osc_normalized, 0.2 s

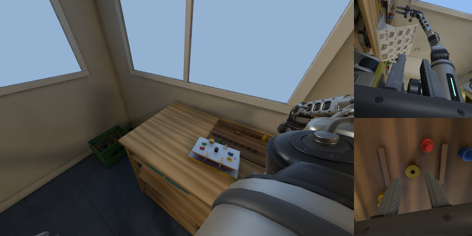R 57 -740 849, 0 0 -100, -41 91 0, 38. L 302 102 1001, -32 -95 0, -1 0 100, 25. Base. Camera 105 -58 1323, 60 -54 -59, -67 -75 0

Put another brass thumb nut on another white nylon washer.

[0.008, 0.001, -0.054, -0.003, 0.003, 0.214, 0.35, 0.000, 0.000, 0.000, 0.000, 0.000, 0.000, 0.55, 0.000, 0.000, 0.000]
